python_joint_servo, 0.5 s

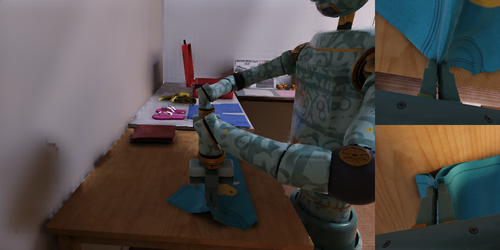R joints 70 30 -78 95 103 -110 8, 475 -127 63, -5 0 -100, -100 -1 5, 5. L joints 60 48 -65 100 104 -112 -6, 468 263 64, -5 0 -100, -100 -1 5, 5. Torso joints 299. Base. Camera 511 789 485, 5 -93 -35, -100 -6 2
right.servo_j([1.224, 0.516, -1.358, 1.652, 1.805, -1.926, 0.134])
right.gripper.move(0.005)
left.servo_j([1.054, 0.835, -1.128, 1.749, 1.811, -1.952, -0.112])
left.gripper.move(0.005)
torso.move(0.299)
base.move(0.000, 0.000, 0.000)

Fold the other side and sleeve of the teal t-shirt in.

right.servo_j([1.307, 0.564, -1.391, 1.779, 1.976, -1.998, 0.263])
right.gripper.move(0.007)
left.servo_j([1.138, 0.900, -1.173, 1.871, 1.989, -2.057, 0.026])
left.gripper.move(0.006)
